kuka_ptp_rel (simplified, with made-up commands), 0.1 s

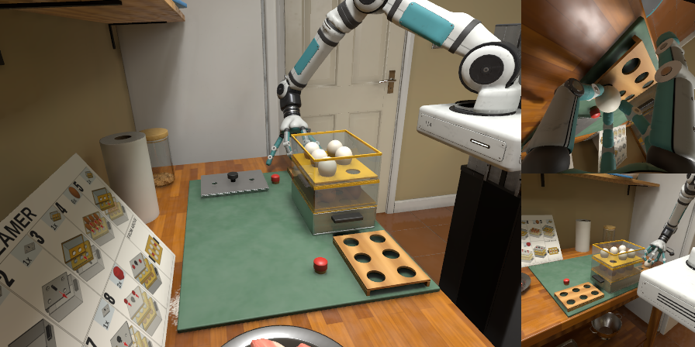R joints 48 52 88 26 69 -144, 465 -299 60, 3 58 -82, 16 80 57, 35, tips 0 -25 146, 99 -32 140, 15 21 146, -15 21 146, -99 -32 140. Torso joints 773. Base. Camera 751 756 459, -14 -91 -38, -99 16 -4

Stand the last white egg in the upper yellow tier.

PTP_REL {A1 -0.26, A2 -1.88, A3 1.33, A4 -0.22, A5 0.00, A6 1.43}
GRIP(19.9)
SET_index({index_x -1.3, index_y 0.6, index_z 0.6})
SET_little({little_x 3.1, little_y 1.0, little_z 1.6})
